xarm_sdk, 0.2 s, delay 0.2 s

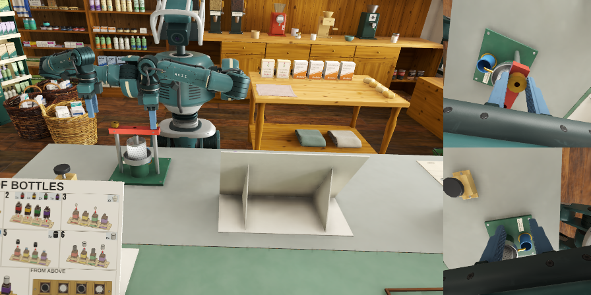R 290 -311 232, 0 0 -100, -100 -5 0, 40. L 371 -66 227, 0 1 -100, 99 15 0, 29. Base. Camera 1395 162 688, -88 2 -47, 0 100 3
right.set_servo_cartesian([289.6, -311.4, 232.4, 179.9, 0.0, -87.1])
right.set_gripper_position(307)
left.set_servo_cartesian([371.4, -66.4, 226.7, -179.9, -0.4, 98.8])
left.set_gripper_position(222)
base.move(0.0, 0.0, 0.0)

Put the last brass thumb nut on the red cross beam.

right.set_servo_cartesian([289.3, -311.4, 232.2, 179.9, 0.0, -87.1])
left.set_servo_cartesian([372.1, -66.9, 226.9, -179.7, 0.0, 121.9])
left.set_gripper_position(307)
base.move(0.0, -0.1, 0.0)
